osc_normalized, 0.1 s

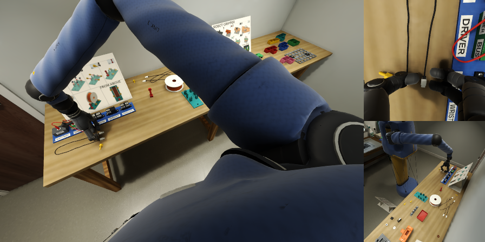R 714 194 864, -6 -5 -100, 100 -8 -6, 20, tips 0 -22 159, 15 21 160, -15 21 160. Base. Camera 121 -37 1560, 50 -29 -82, -50 -87 0

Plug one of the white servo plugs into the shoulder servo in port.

[0.003, 0.001, -0.014, 0.000, 0.000, 0.000, 0.73, 0.000, 0.000, 0.000, 0.000, 0.000, 0.000, 0.000, 0.000, 0.000, 0.000, 0.000, 0.000]
